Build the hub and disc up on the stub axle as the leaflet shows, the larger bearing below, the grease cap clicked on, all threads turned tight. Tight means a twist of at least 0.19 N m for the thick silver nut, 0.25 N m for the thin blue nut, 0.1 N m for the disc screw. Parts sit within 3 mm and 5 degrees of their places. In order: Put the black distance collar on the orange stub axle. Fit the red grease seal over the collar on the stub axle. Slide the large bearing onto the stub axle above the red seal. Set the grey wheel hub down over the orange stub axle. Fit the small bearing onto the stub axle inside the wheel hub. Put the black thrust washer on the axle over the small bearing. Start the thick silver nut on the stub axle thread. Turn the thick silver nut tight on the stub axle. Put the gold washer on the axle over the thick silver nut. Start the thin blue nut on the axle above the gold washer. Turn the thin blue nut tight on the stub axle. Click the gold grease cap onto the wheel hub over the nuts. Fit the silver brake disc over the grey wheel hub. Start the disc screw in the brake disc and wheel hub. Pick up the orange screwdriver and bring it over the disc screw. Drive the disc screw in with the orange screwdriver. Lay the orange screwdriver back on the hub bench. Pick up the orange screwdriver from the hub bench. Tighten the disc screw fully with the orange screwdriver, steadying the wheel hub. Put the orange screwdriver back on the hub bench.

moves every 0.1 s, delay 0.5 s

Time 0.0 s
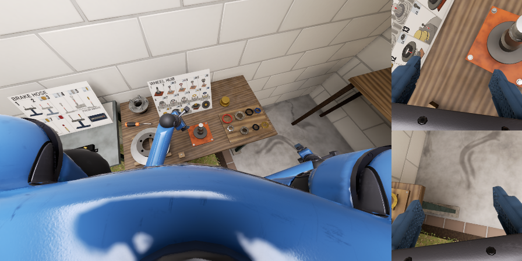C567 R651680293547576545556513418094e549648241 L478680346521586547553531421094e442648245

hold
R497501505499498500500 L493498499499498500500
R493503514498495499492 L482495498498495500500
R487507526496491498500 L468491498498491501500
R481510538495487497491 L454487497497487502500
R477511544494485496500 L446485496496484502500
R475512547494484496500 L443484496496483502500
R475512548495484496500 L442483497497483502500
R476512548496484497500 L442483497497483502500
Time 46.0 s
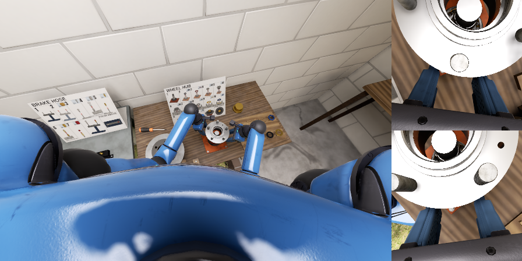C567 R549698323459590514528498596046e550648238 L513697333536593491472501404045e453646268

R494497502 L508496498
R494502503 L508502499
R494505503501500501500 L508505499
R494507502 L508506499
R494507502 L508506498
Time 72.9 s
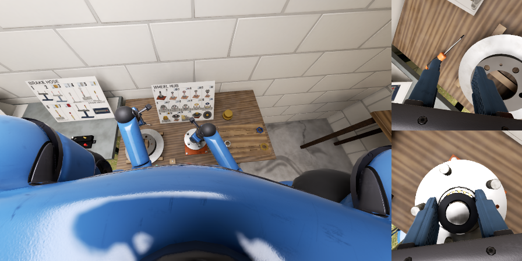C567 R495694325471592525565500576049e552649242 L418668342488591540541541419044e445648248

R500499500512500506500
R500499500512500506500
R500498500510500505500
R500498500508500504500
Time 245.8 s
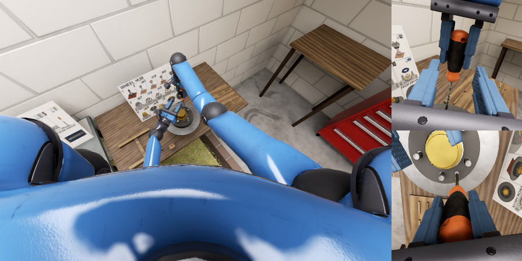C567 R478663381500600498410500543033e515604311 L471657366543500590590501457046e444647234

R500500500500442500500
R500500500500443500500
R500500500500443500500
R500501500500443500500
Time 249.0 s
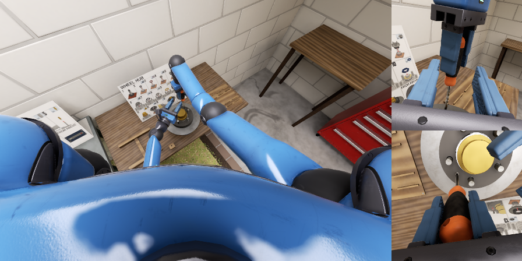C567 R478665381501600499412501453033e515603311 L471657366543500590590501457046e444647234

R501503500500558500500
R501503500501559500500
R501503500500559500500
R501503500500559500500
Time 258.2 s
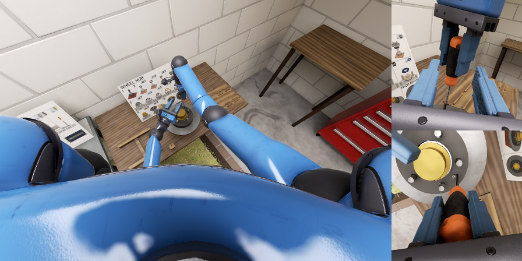C567 R478665381497600501467498594033e516607310 L471657366543500590590501457046e444647234

R500502500500512500500
R501502500500504500500
hold
hold
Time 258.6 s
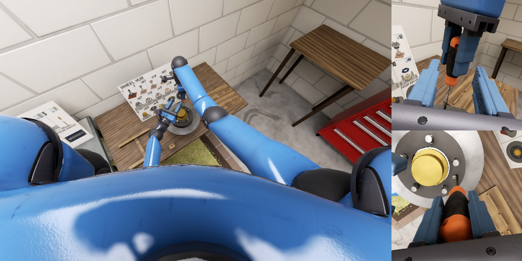C567 R478665381496600502484497599033e516608309 L471657366543500590590501457046e444647234

R500502500500511500500
R500502500500521500500
R500502500500516500500
hold
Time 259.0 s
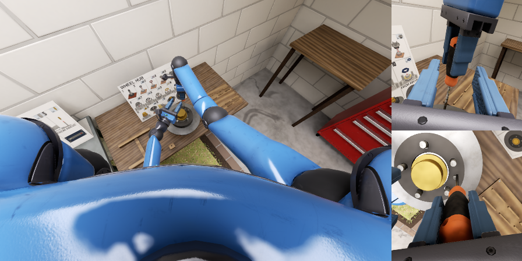C567 R478665381497600502499498600033e516608309 L471657366543500590590501457046e444647234

hold
R501502500500515500500
R501502500500528501500
R501502500500520500500
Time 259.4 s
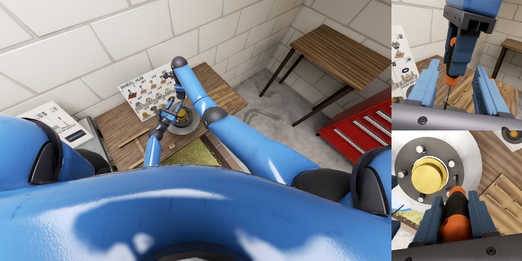C567 R478665381497600503518498598033e516608309 L471657366543500590590501457046e444647234

R500502500500508500500
hold
hold
R500496500
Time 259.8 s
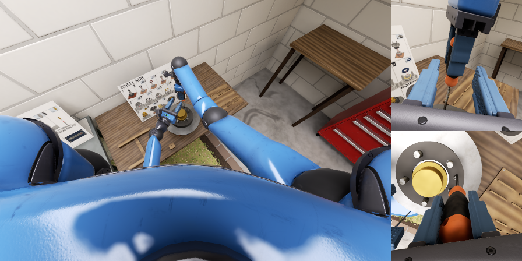C567 R478665381497600503529498596033e516608309 L471657366543500590590501457046e444647234

R500491500500495500500
R500492500500475501500
R500496499500454501500
R500499499500445500500
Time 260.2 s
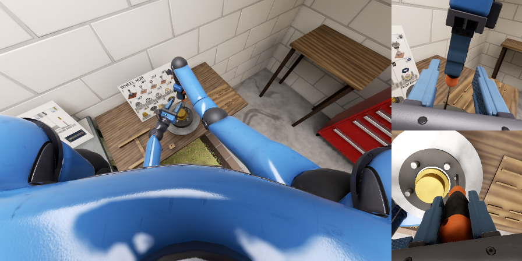C567 R478665381497600504547498588033e516609308 L471657366543500590590501457046e444647234

R500499500500443500500
R500499500500443500500
R500499499500443500500
R500500499500443500500
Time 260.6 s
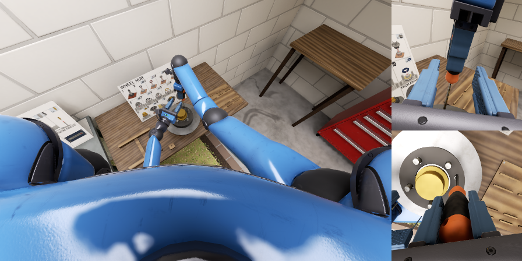C567 R478663381495600503522498598033e517609308 L471657366543500590590501457046e444647233

R500500499500443500500
R500499499500443500500
R500499499500442500500
R501499499500442500500
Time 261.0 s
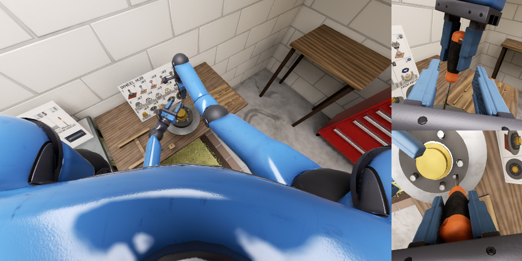C567 R478663381495600499448498586033e517606310 L471657366543500590590501457046e444647234

R501499500500443500500
R501500500500443500500
R500500500500443500500
R500500500500443500500
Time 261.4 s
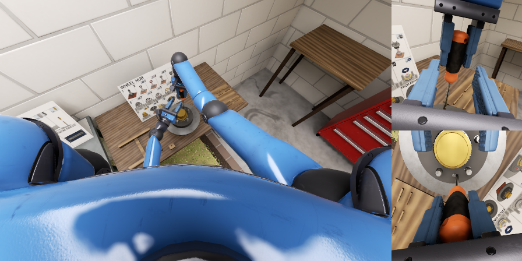C567 R478663381497600495401498515033e516602312 L471657366543500590590501457046e444647234

R501500500500443500500
R501500500500443500500
R500501500500443500500
R500501500500443500500
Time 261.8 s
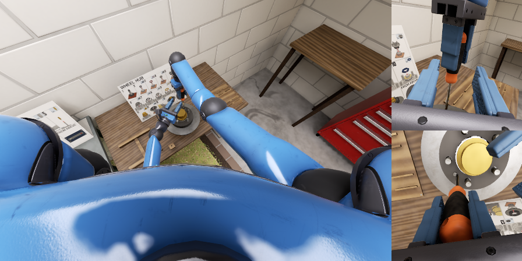C567 R478663381502600495433498425033e514600313 L471657366543500590590501457046e444647234

R500500500500443500500
R500501500500443500500
R500502500500447500500
R500500500500467500500
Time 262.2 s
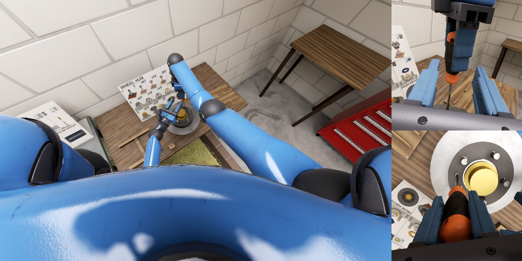C567 R478663381505600498504498400033e513601312 L471657366543500590590501457046e444647234

R500500500500488500500
hold
hold
R500502500
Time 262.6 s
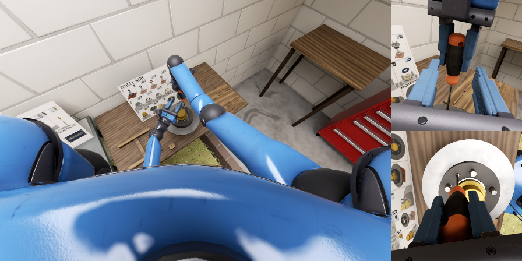C567 R478664381505600503585498447033e514606309 L471657366543500590590501457046e444647234

R501505499500503501500
R501505499500516501500
R500506499500530500500
R500506499500536500500
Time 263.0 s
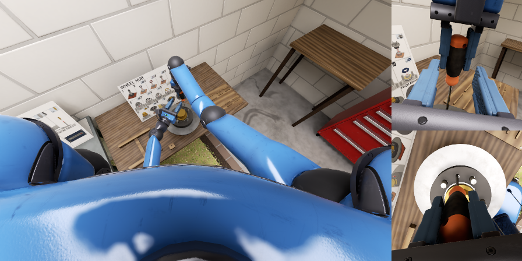C567 R478664381504600504594498465033e514607309 L471657366543500590590501457046e444647234

R500506499499534500500
R501506499499521500500
R501506499499508500500
hold
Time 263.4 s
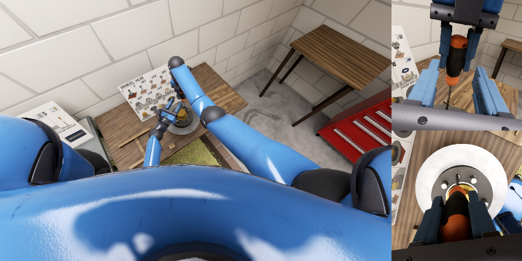C567 R478664382504600504590499456033e514607310 L471657366543500590590501457046e444647234

hold
R501498498
R501493498499499500500
R500494500499493500500
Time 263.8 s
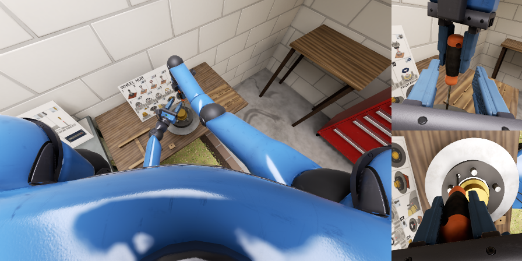C567 R478664382505600503562499422033e514604310 L471657366543500590590501457046e444647234

R500500500500489500500
R500501500500492500500
hold
hold
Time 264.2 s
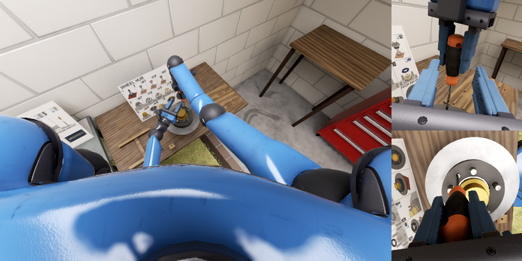C567 R478664381505600502561498421033e514605310 L471657366543500590590501457046e444647234

hold
R500500500501499501500
R501501499501499502500
R501503499
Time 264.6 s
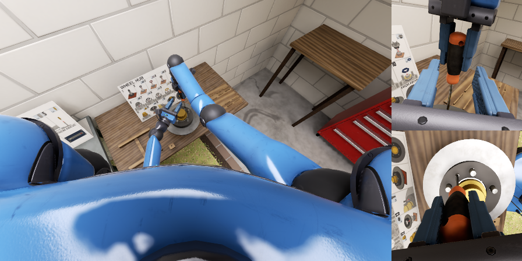C567 R478663381505600502570498428033e514605310 L471657366543500590590501457046e444647234

R501504499
R500505500
R500505500500503500500
R500506499500516500500
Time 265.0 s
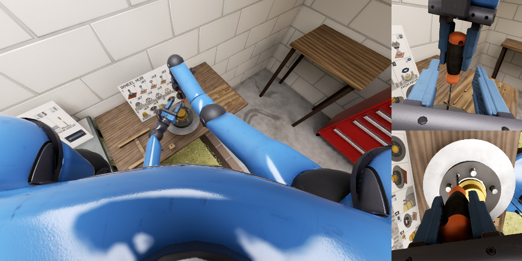C567 R478663381504600503570499429033e514605309 L471657366543500590590501457046e444647234

R500506500500531500500
R500506500500538500500
R501506500500536500500
R501506499500522500500
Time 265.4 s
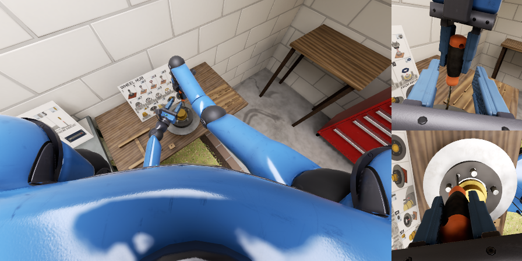C567 R478664381503600503570500428033e515606310 L471657366543500590590501457046e444647234

R501506500500508500500
hold
hold
R501504500500510501500
